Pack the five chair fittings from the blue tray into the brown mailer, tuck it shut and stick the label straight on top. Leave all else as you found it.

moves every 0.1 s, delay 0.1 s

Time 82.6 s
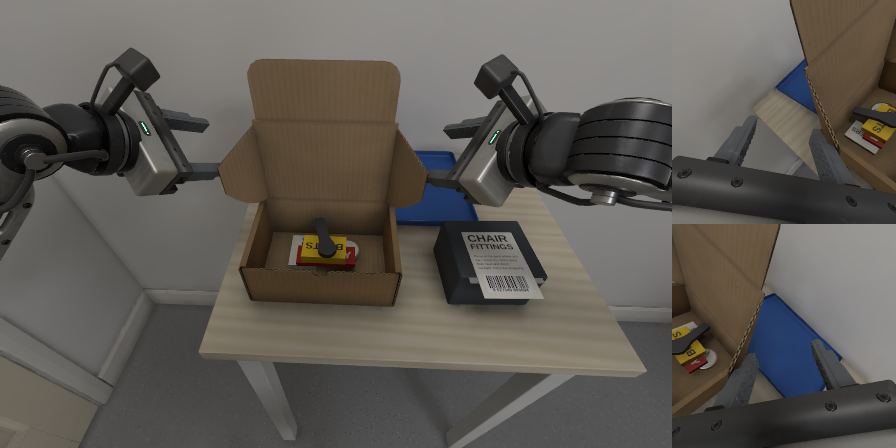C546 R533562345464553577557448563064e618532270 L459562349544553573551552432064e395577267 E502546

R482499498500495499500 L518500496501505501500
R487499501501490498500 L514499500501510502500
R491498503502485496500 L509499502501515503500
R494498504502483495500 L506499503502517504500
R494499503502482495500 L506498503503518505500
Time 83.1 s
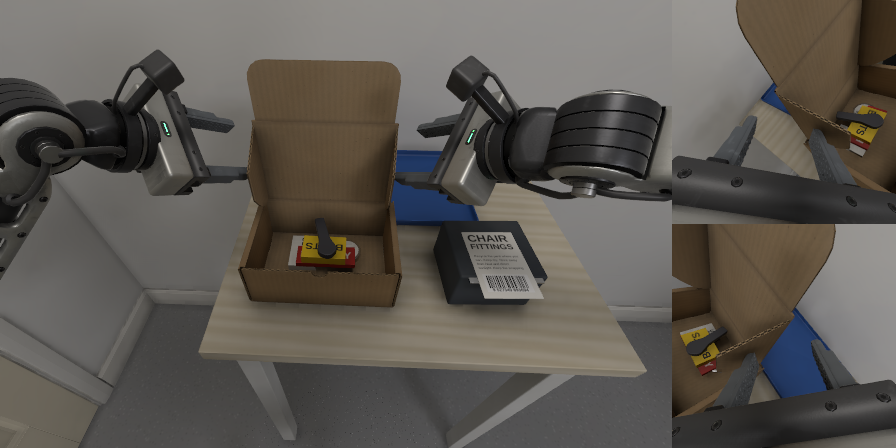C546 R526562345454554570543444571064e616530274 L466562348554553565536555425064e396576270 E502546

R494499503502482496500 L506498503503518505500
R494499503502482496500 L506499502503518504500
R494499502502482495500e497486503 L507499501503518504500
R494498502502481495500 L507499501503518505500
R494498502503481495500 L506499501503518505500
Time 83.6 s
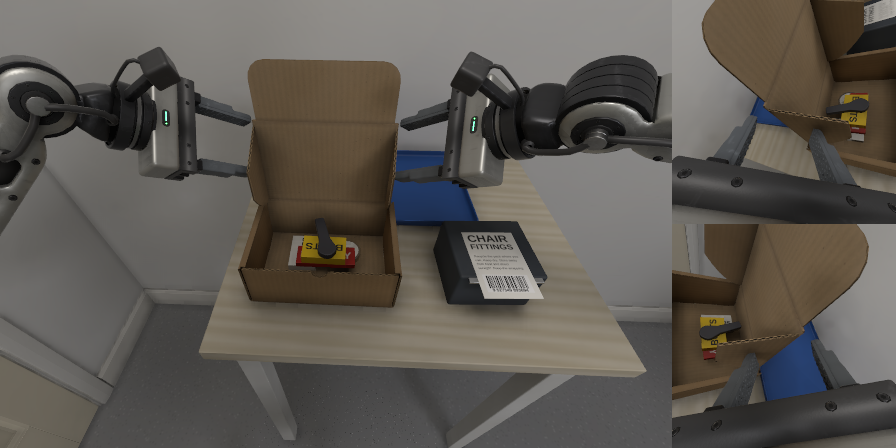C546 R523561346437557554512439578064e616524274 L470561349568556547504562421064e395571275 E502546

R494499501503482495500 L506499501502518504500
R494500500502482495500 L506499500502518504500
R494500500502483496500 L506499500503517504500
R495500500502485497500 L505499500502514504500
R496500499501489497500 L504500500501511503500
